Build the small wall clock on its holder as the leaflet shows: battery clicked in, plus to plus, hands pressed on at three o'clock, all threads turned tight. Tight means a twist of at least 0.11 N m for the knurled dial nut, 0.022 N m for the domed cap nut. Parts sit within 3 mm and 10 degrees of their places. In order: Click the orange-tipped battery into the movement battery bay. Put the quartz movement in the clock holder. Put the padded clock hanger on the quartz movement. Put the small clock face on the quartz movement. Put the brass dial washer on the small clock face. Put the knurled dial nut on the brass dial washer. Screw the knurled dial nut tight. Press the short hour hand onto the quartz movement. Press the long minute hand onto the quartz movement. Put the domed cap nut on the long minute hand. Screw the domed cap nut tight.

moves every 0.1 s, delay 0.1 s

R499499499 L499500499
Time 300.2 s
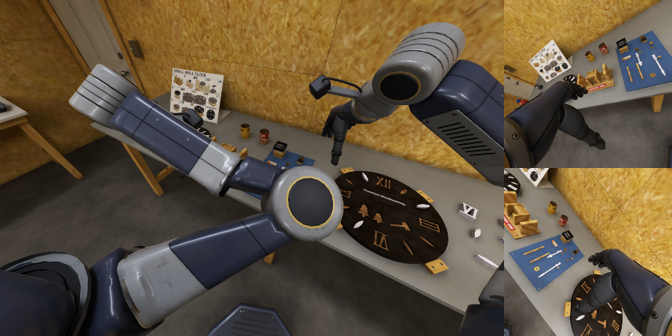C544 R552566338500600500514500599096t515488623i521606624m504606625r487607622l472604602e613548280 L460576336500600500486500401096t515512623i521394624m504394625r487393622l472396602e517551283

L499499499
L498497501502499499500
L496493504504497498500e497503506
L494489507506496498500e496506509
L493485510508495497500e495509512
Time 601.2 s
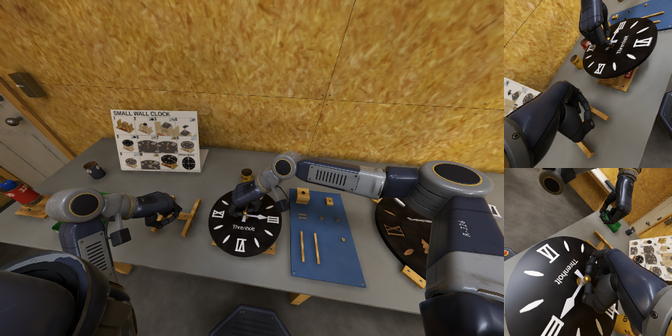C544 R495627324498600500400498493005t511533606i526561607m507545569r490542562l478541555e593564299 L438622314500600500432500426000t517460606i519449608m507456568r490459560l478460555e424631250

Rt502506499i499493498
Rt506509498i495490497
Rt507507498
hold
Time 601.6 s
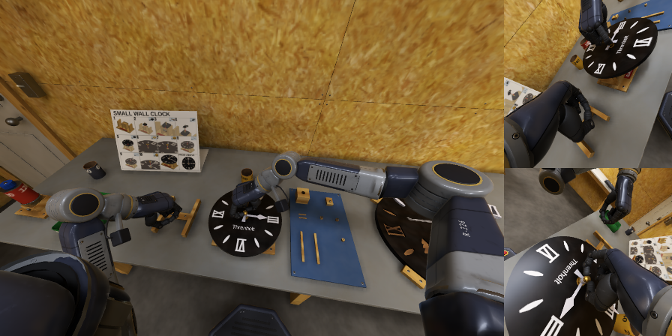C544 R495627324498600500400498493000t510537606i527555607m507545569r490542562l478541555e593564299 L438622314500600500432500426000t517460606i519449608m507456568r490459560l478460555e424631250

Rt507505498
Rt507505497i496494496
Rt508505497i495494496
Ri495494496
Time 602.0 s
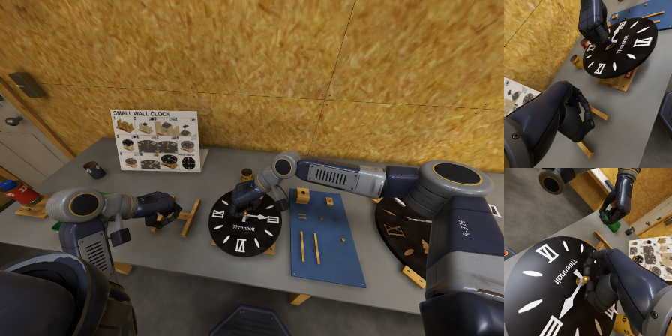C544 R495627324498600500400498493000t511537606i526556608m507545569r490542562l478541555e593564299 L438622313500600500432500426000t517460606i519449608m507456568r490459560l478460555e424631250

Rt508506496i495494496
Rt508507496
Rt508507496
Rt505499499i499501499
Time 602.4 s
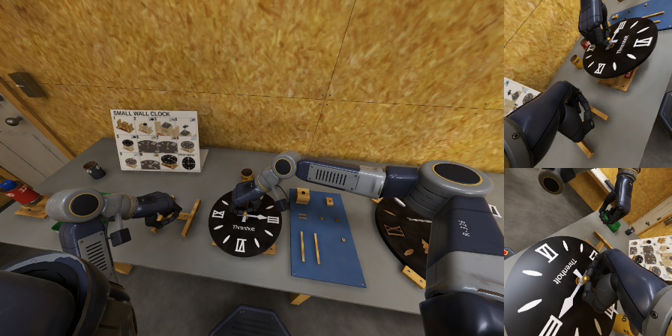C544 R495627324498600500400498493001t515535606i519557608m507545569r490542562l478541555e593564299 L438622313500600500432500426000t517460606i519449608m507456568r490459560l478460555e424631250

Rt505498499i499504499
Rt504497500i499506500
Rt501498500i501504500
Rt495499500i505501500
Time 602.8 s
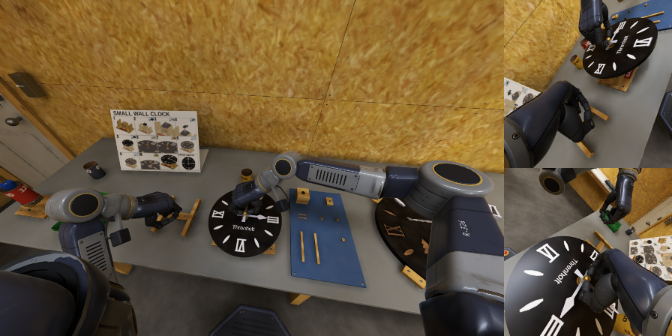C544 R495627324498600500400498493006t519532606i518561607m507545569r490542562l478541555e592564299 L438622313500600500432500426000t517460606i519449608m507456568r490459560l478460555e424631250

Rt491501500i509498500
Rt489502500i509496500
Rt493503500i505496500
Rt499505499i500494499
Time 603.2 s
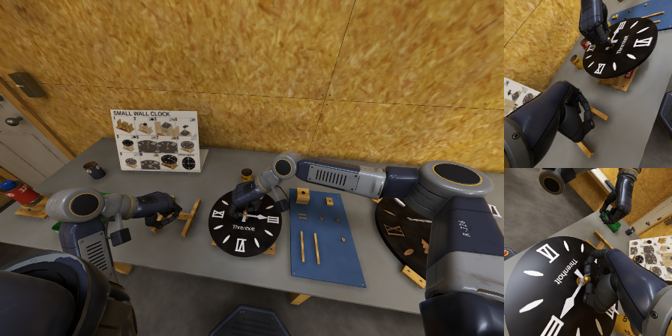C544 R495627324498600500400498493004t510533606i528560607m507545569r490542562l478541555e593564299 L438622314500600500432500426000t517460606i519449608m507456568r490459560l478460555e424631250

Rt505508498i496492497
Rt506509498i495491497
Rt506505499
Rt506505498i495494497
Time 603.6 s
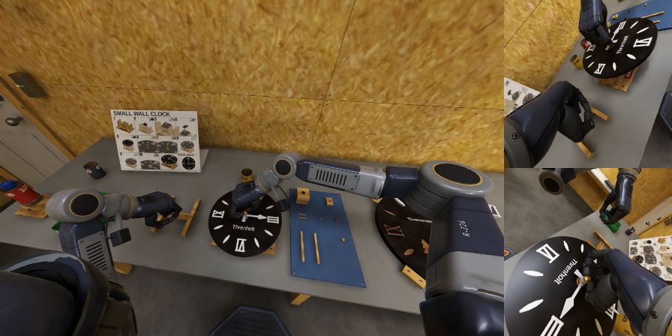C544 R495627324498600500400498493000t510537606i527555607m507545569r490542562l478541555e593564299 L438622314500600500432500426000t517460606i519449608m507456568r490459560l478460555e424631250

Ri495494496
Rt507505497
Rt508506496i496494495
hold
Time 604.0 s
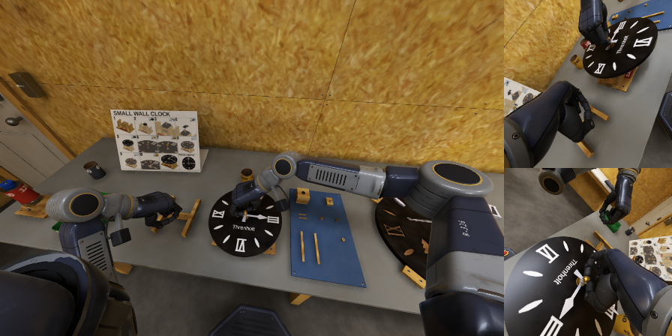C544 R495627324498600500400498493000t511536606i524556608m507545569r490542562l478541555e593564299 L438622314500600500432500426000t517460606i519449608m507456568r490459560l478460555e424631250

Rt509506496i496494495
Ri498493496
hold
Rt504504498i500496498
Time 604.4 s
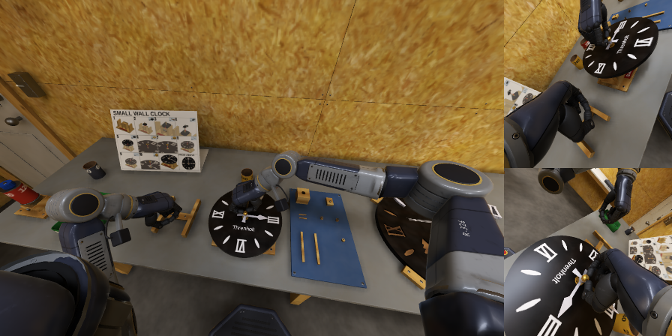C544 R495627324498600500400498493000t516536605i519557607m507545569r490542562l478541555e593564299 L438622313500600500432500426000t517460606i519449608m507456568r490459560l478460555e424631249

Rt504500499i499501499
Rt504496500i499505500
Ri499506500
hold
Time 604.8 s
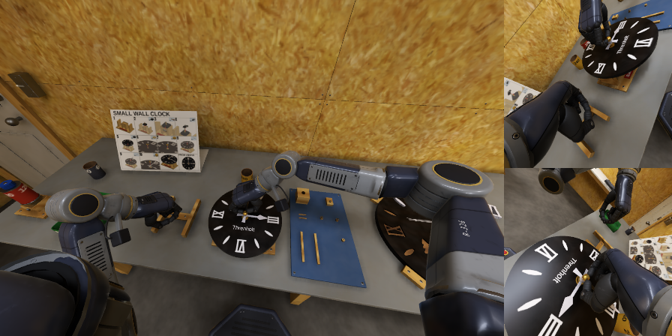C544 R495627324498600500400498493003t519534605i518560607m507545569r490542562l478541555e593564299 L438622313500600500432500426000t517460606i519449608m507456568r490459560l478460555e424631250

Rt500499500i501502500
hold
Ri499500500
Ri499500500m500499502r500499501l500500501
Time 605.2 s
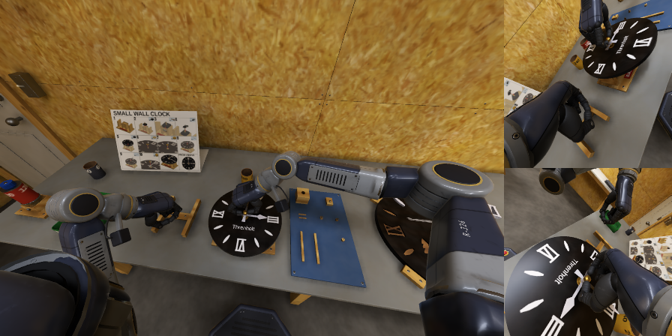C544 R495627324498600500400498493007t519532605i519563607m507545569r490542562l478541555e593564299 L438622314500600500432500426000t517460606i519449608m507456568r490459560l478460555e424631250

Rt498498501i499501501m500499504r500498504l500500502
Rm499499505
Rt498504501i500496501l501498503 Lt501492497i501507496m500500501
Lt502486492i503513491m499500500
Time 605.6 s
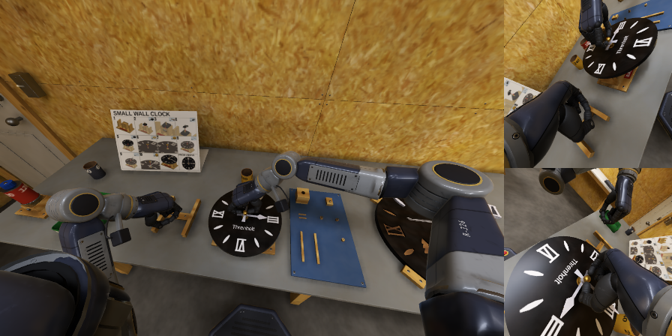C544 R495627324498600500400498493008t518530606i518564608m506543574r490540566l478541557e593564299 L438622314500600500432500426000t517460606i519449608m507456568r490459560l478460555e424631250

Rt500504500i500495500 Lt503482488i504516487m500499498r500499498l501499498
Rt501498500i501494500 Lt503482488i504517487m500500497r500499497
Rt501499499i501498499 Lm500500497l501499498
Rt501506496i502492495m500500498r500501498l500500499 Lm500500497r500499498l500499498
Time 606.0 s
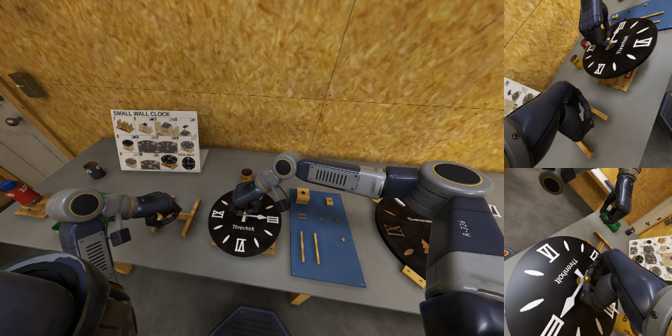C544 R495627324498600500400498493003t517533607i518559609m506543574r490540566l479539559e593564299 L438622314500600500432500426000t517459606i519450607m507456566r490458558l479459553e424631250

Rt501514493i502488492m500500497r500500497l501500497 Lt502487491i503513490m500500497r500499497
Rt502516492i503486491 Lt502491494i502508494m500500497l500499498
Rm500500497r500500497 Lt501497497i501503497m500499497r499499498l500499498
Rt501516492i503485491m500500497r500500497l501501497 Lt501501499i501499499r499499498
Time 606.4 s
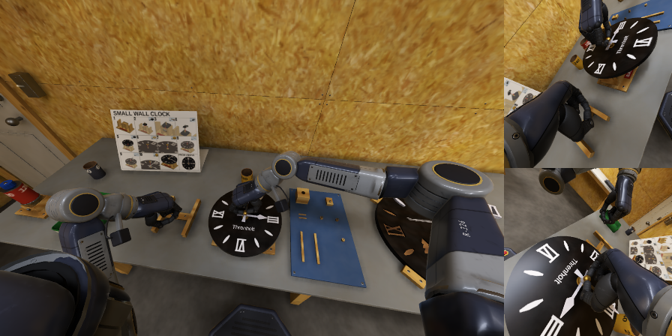C544 R495627324498600500400498493001t518534606i518558607m506543572r490540563l479539557e593564299 L438622313500600500432500426000t517459605i519450607m507456562r490457556l478458551e424631250

Rm500500497 Lm500499501r500500501l500500501
Rm500500497r500500497 Lt500501500m500500504r500501503l501501503
Rt502516491i503484490m500500497r500500497l500500498 Lm500501505r500502504l501502504
R500500498500504500500 Lm500501505r500501503
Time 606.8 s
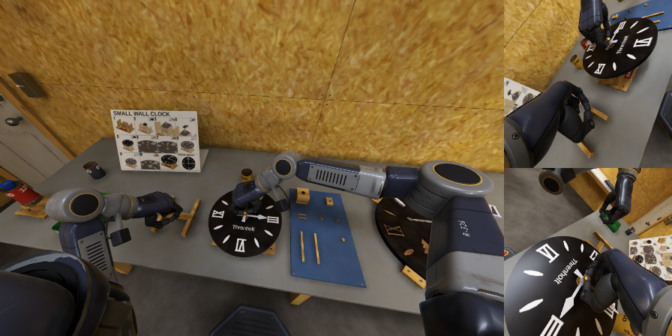C544 R495627324498600500400498493001t518535606i519558608m506543568r490540560l479540554e593564299 L438622313500600500432500426000t517461605i520448607m507455563r490457557l478458552e424631250

R501500499500515499500m500500497r500501498l500500498 Lt501494497i501505497r500501503l500501502
R501500499500519500500e503478498 Lt502488493i502511493r500500501
R501500499500512500500 Lt502485490i502514490m500499498r500499498l500499499
Rm500501498r499501499l500501499 Lt502490494i501509494m500500497r500499497l501499498
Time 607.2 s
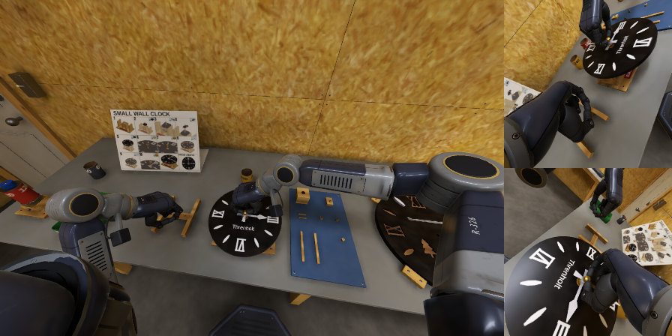C544 R496627324498600500401498512001t516535606i519558608m506544565r491541558l479540552e594558299 L438622314500600500432500426000t517459604i520449606m507456567r490459560l478460554e424631250

R500500499 Lt502495497i502505497m500500497
Lt501500500i501500500m500500497r500499498l500499498
Rr500501499l500501500 Lt501502501i500499501r500499498
Lm500500501r499500500l500501500
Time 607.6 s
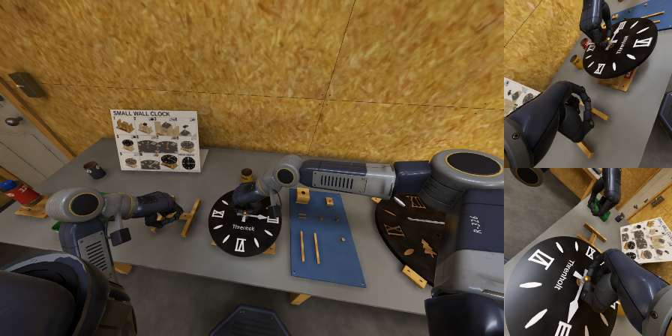C544 R495627324498600500401498513001t516535606i519558608m506545563r490541557l479541551e593557299 L438622314500600500432500426000t517460604i522449607m507456563r490457557l478458552e424631250

R500500499500504500500 Lt500501500m500500503r500501502l501501502
R501500499500514500500 Lt501495497i501505497m500500504r500501503l501501503
R501500499500518500500 Lt502488493i503511492
R501500498500511500500 Lt503484489i503514488m500500499r500500499l500500499
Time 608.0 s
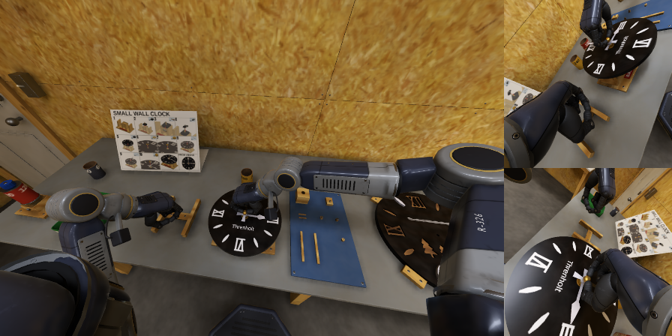C544 R496627324498600500403498526001t515535606i519558608m506545563r490542556l478541551e593553298 L438622314500600500432500426000t517460604i521449607m507456566r490458559l479459554e424631250

Lt502488492i502510492m500500497r500499497
Lt502493496i502506496
Lt501498499i501501499m500500497r500499498l500499498
Lt501502501i501498501m500500497r500499498l500499498
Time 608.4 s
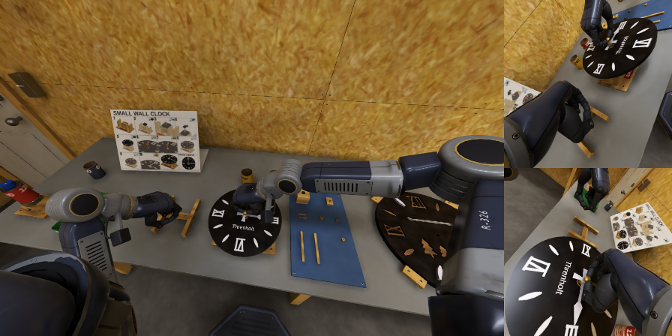C544 R496627324498600500405498532001t515535606i519558608m506545563r490542556l478541551e593549298 L438622314500600500432500426000t517460604i519450606m507456564r490457557l478459552e424631250

Lm500499500r499500500l500499499
R500500498500504500500 Lt500502501m500500503r500501502l501501502
R501500498500514500500 Lt500500499i500501499m500501505r500502504l501501503
R501500498500519500500 Lt501492495i501508494l501501503
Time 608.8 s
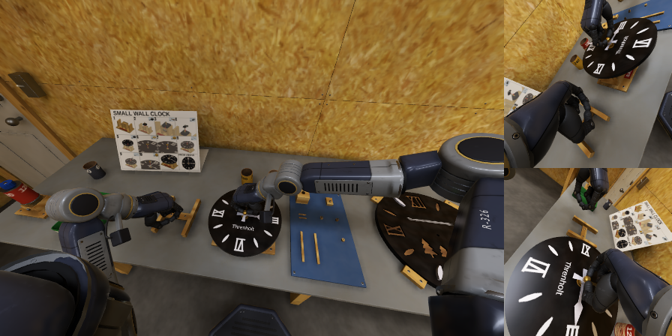C544 R496627324498600500407498536001t515535606i519558608m506545563r490542556l478541551e592548298 L438622313500600500432500426000t518461605i520448607m507455564r490458557l478459552e424631250

R500500498500512500500t506516491r500501499 Lt502485491i502514490m500500501r500500501l500500501
Lt502485492i503513491m500499498r500499498l500499499
Lt502490495i503508495m500500497l500499498
Lt501496498i502504498m500500497r500499497
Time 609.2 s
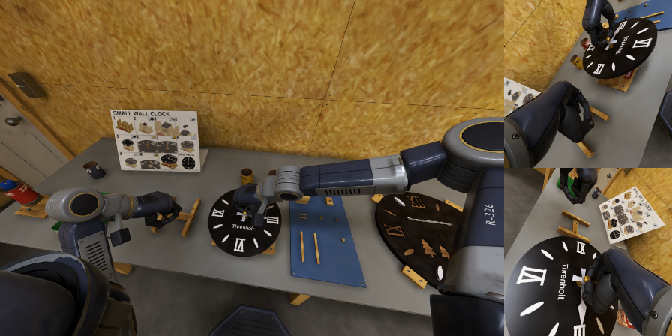C544 R496627324498600500413498549001t514535606i518557608m506545563r490543556l478542551e589542298 L438622313500600500432500426000t517459604i519449606m507456565r490458558l478459553e424631250

Lt500501500i501500500m500500497l500499498
Lt500502501i501498501m500499498
R500499498 Lt500502501m500500501r500500501l501500501
Rt507517490i503485490 Li499499500m500500504r500501502l501501502
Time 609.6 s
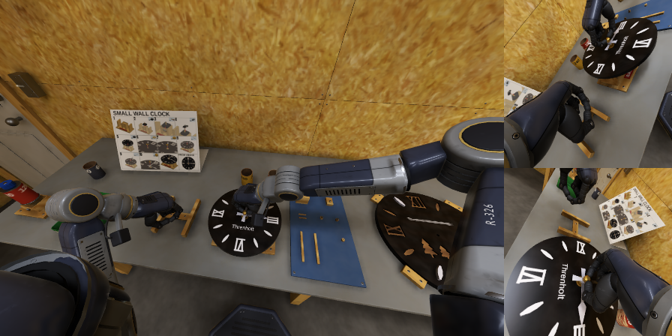C544 R496627324498600500413498549001t515535606i518557608m506545563r490543556l478542551e589542298 L438622313500600500432500426000t517461604i521448607m507455562r490457556l478458551e424631250

Lt500500501i499501500r500501503l501502503
Lt500499500i500502500m500500504r500501503
Rt505512494i502489494 Lt501495498i501505498l500501502
Rt501504498i500496498 Lt502488493i502511493
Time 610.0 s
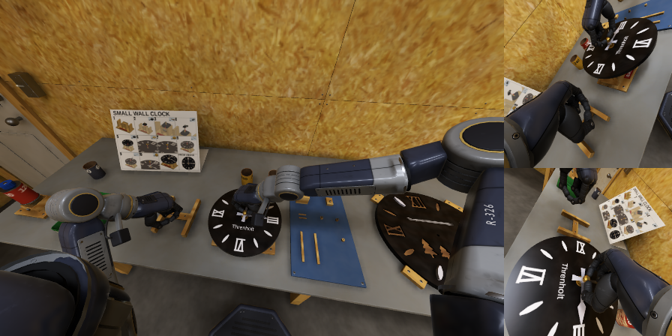C544 R496626324498600500413499549001t515535606i519558608m506545563r490543556l478542551e589542298 L438622313500600500432500426000t517461605i520448607m507456567r490458559l479460554e424631250

Rt499499500i499501500 Lt503483489i503515488m500500499r500500499l500499499
R499500497t499497501i498502500 Lt502489493i502510492m500500497r500499497l501499498
Rt500496500i499504500 Lt501494497i501506496
Rt500495500i499505500m500500501r500500501 Lt501499499i501501499m500500497r499499497l500499498
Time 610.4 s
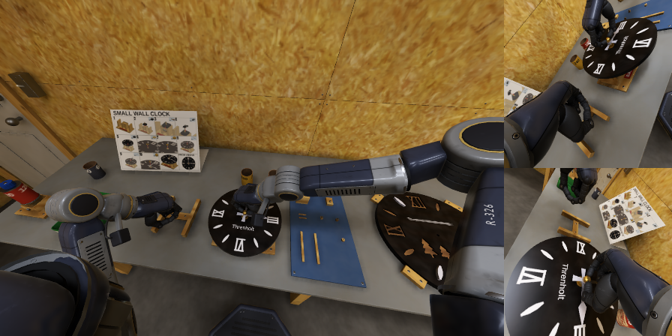C544 R496627324498600500413499549004t515533607i519559608m506545563r490543556l478542551e589542298 L438622313500600500432500426000t517459604i519449606m507456566r490458558l479459553e424631250

Rt501495500i499506499m500499505r500499502l500499504 Lt500501500i500499500m500500497l500500498
Rt502498500m500498507r500498506l500499503 Lt500502500m500500499r499500500l500500499
Rm500499507r500499504l501498506 Lm500500502r500500502l500501502
Rm500500506r500497504l501499504 Lm500500504r500501503
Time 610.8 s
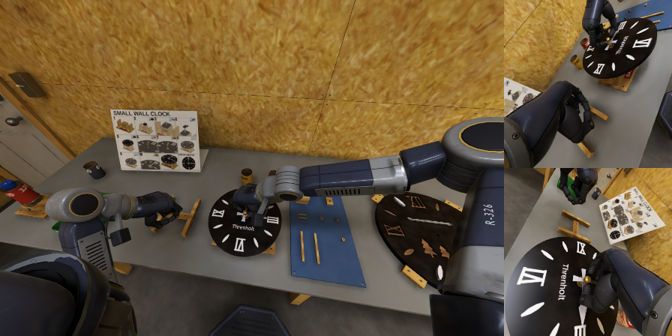C544 R496627324498600500413498549011t516528607i518565607m506543568r490541560l478540554e589542298 L438622314500600500432500426000t517461605i519448607m507456563r490458557l478459551e424631250

Rm500501504r500498504l500500503 Lt502492496i502507496m500500504r500501503l501501503
Ri500499500m500501503l500500502 Lt502486492i503512491m500500501r500500501l501500501
Rt501500500 Lt503484490i503514489m500500499r500499499l500499499
Rm500500501r500501501 Lt502490494i500508495m500500497r500499497l500499498
